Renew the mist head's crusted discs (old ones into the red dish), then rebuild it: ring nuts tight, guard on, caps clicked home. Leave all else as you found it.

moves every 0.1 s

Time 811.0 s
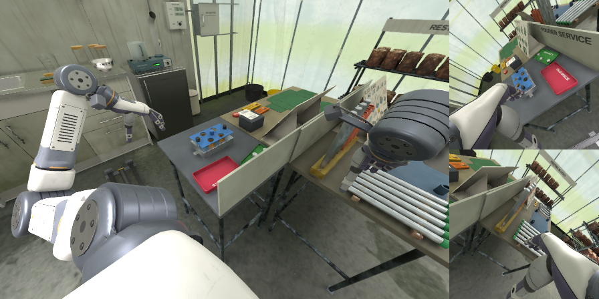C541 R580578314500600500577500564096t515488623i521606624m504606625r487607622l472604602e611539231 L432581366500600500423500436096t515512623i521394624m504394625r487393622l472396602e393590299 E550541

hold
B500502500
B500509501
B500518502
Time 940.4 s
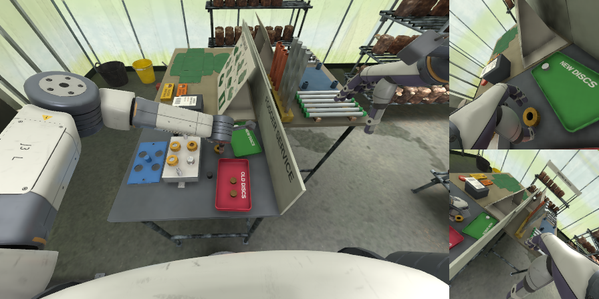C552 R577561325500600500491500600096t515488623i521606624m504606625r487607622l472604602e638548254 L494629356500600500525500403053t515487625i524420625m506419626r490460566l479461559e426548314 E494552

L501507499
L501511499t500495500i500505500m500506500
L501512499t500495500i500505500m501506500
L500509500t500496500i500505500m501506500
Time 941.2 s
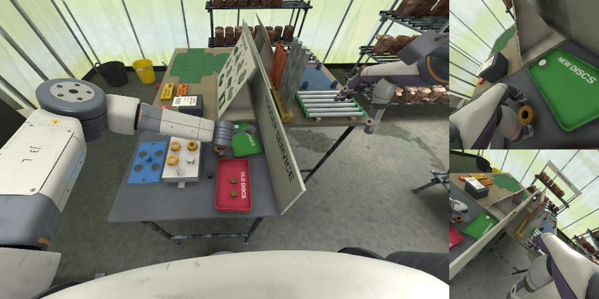C552 R577561325500600500491500600096t515488623i521606624m504606625r487607622l472604602e639548254 L495634356500600500525500403038t515481624i524430625m506427625r490460566l479461559e427551314 E494552

L500501500t501482497i499506499m500510498r500500497l500500497
hold
Li499506499r500500497
L499498500t501482496i499507498m499510497r500500497l501499498
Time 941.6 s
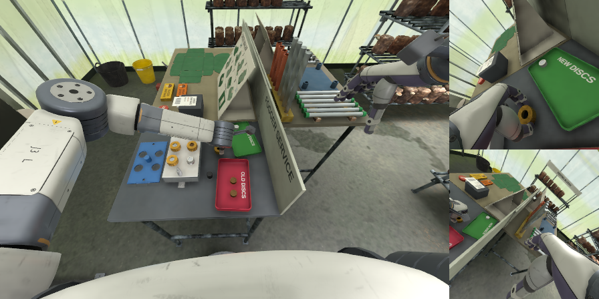C552 R577561325500600500491500600096t515488623i521606624m504606625r487607622l472604602e639548254 L495634356500600500525500403035t515479624i524430625m507429625r490460563l479460556e427551314 E494552

L499492500500499500500t501481496i499508498l501499498
L496482497500497500500t501485497i499506498m499509497r500500497l501499498
L490471491500493500500r500500497l500500498e490480497
L481467484500488500500l500500498e487478496
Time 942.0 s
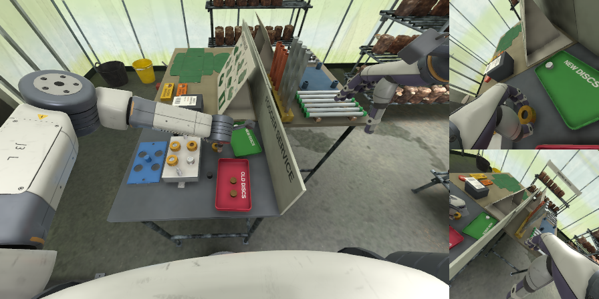C552 R577561325500600500491500600096t515488623i521606624m504606625r487607622l472604602e638548254 L492626354500600500532500405035t515479624i523430625m506429625r490460559l479459554e425547314 E494552

L473468479500484500500t501482496i499507499m500510497r500499497l500500498e482480494
L467475474499481500500t501480495i499508498l500499498e477483492
L463482471499480500500t501478495i499510498m500512496
L462488471499481500500r499499499
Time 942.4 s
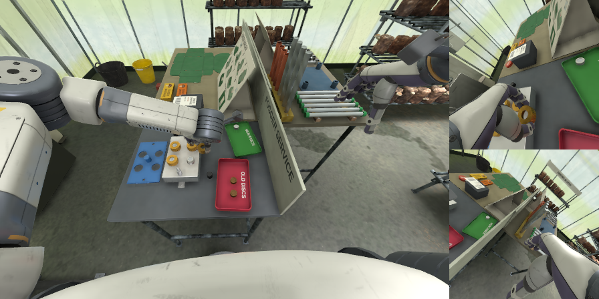C552 R577561325500600500491500600096t515488623i521606624m504606625r487607622l472604602e639548254 L478616343501600500555500416034t515478624i523430625m506429625r490459557l478459551e416540311 E494552

L464496472500484500500
L471503477500488501500i499509498r500498499
L482509485499493501500
L493509494499496501500e499502500
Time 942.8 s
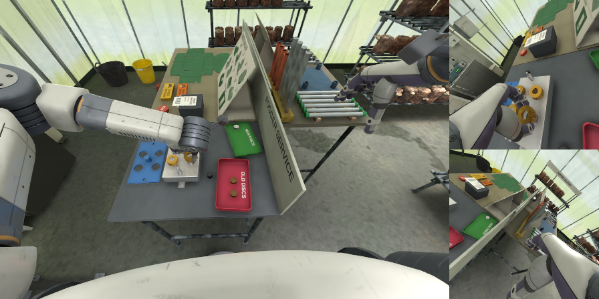C552 R577561325500600500491500600096t515488623i521606624m504606625r487607622l472604602e639548254 L468618335500600500566500425034t515478624i524430625m506429625r490457556l478459551e408541308 E494552

hold
L500501500500500500500
hold
hold
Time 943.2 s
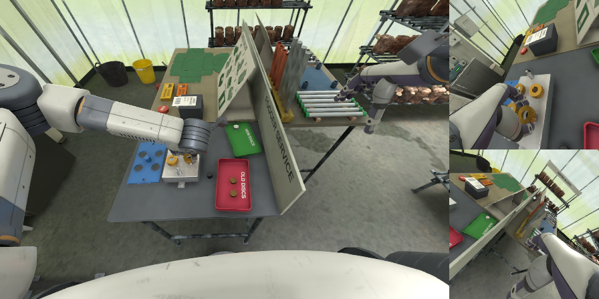C552 R577561325500600500491500600096t515488623i521606624m504606625r487607622l472604602e638548254 L468619335500600500567500426034t515478624i524430625m506429625r490457556l478459551e408541308 E494552

L500500501
hold
L501502501
L501504500
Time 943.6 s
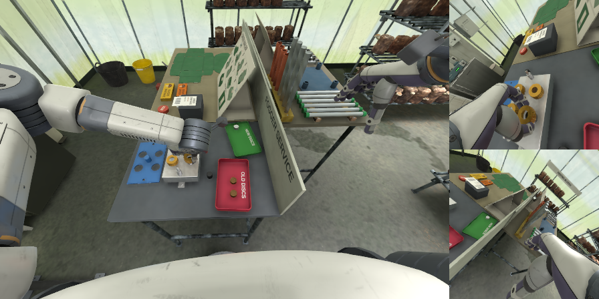C552 R577561325500600500491500600096t515488623i521606624m504606625r487607622l472604602e638548254 L468619336500600500567500426034t515478624i524430625m506429625r490457556l478459551e408541308 E494552

L500506500
L500506500
L500506500
L500505500
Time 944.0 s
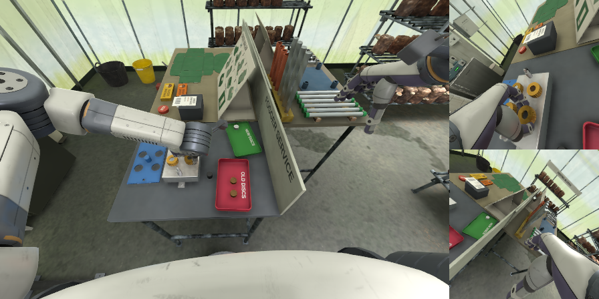C552 R577561325500600500491500600096t515488623i521606624m504606625r487607622l472604602e639548254 L468622336500600500567500426034t515478624i524430625m506429625r490457556l478459551e409543308 E494552

hold
hold
hold
L500502500500508500500
L500502500500518500500
